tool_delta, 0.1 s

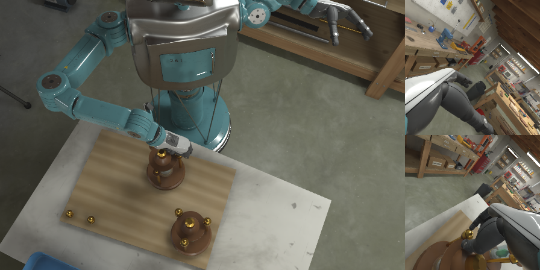R -70 1267 515, 0 100 0, 97 0 -23, 16, tips 15 25 125, 15 68 125, 7 43 72. L 410 937 720, 37 15 -92, -89 -23 -40, 96, tips 15 12 123, 21 -106 124, 4 -106 125. Camera 1437, 0 91 42, 100 0 0

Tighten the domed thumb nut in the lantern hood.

R501500500499500496501t500500500i499500500m499501502 L500500500500500500500
